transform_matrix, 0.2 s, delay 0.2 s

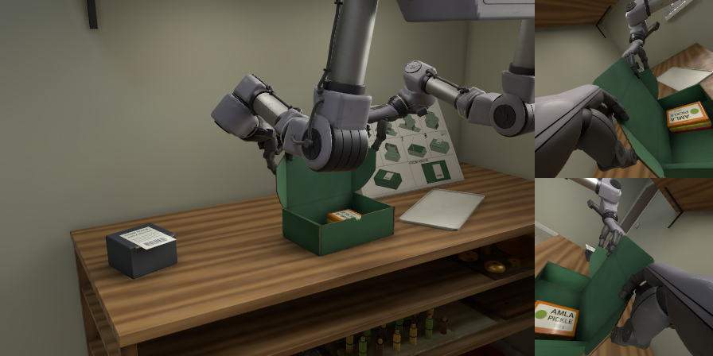R 447 -115 202, 14 35 -93, 36 85 37, 28, tips 13 17 124, 23 77 125, 5 44 75, -11 41 66, -27 37 60. L 440 139 202, 16 -34 -93, -40 84 -37, 28, tips 14 -17 124, 23 -77 125, 5 -44 74, -11 -40 66, -27 -38 59. Base. Camera -658 817 525, 83 -48 -27, -51 -86 -3
right matrix: -0.922 0.362 0.137 0.447 0.387 0.854 0.347 -0.115 0.009 0.373 -0.928 0.202; gripper: 0.028; thumb: 0.013 0.017 0.124; index: 0.023 0.077 0.125; middle: 0.005 0.044 0.075; ring: -0.011 0.041 0.066; little: -0.027 0.037 0.060
left matrix: -0.901 -0.404 0.156 0.440 -0.433 0.835 -0.339 0.139 0.007 -0.373 -0.928 0.202; gripper: 0.028; thumb: 0.014 -0.017 0.124; index: 0.023 -0.077 0.125; middle: 0.005 -0.044 0.074; ring: -0.011 -0.040 0.066; little: -0.027 -0.038 0.059
base: 0.000 0.000 0.000

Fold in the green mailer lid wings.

right matrix: -0.783 0.611 0.115 0.438 0.601 0.698 0.388 -0.110 0.156 0.373 -0.915 0.198; gripper: 0.030; thumb: 0.017 0.015 0.124
left matrix: -0.751 -0.646 0.137 0.430 -0.642 0.666 -0.379 0.133 0.154 -0.373 -0.915 0.199; gripper: 0.030; thumb: 0.018 -0.015 0.125; middle: 0.005 -0.044 0.073; ring: -0.012 -0.040 0.066
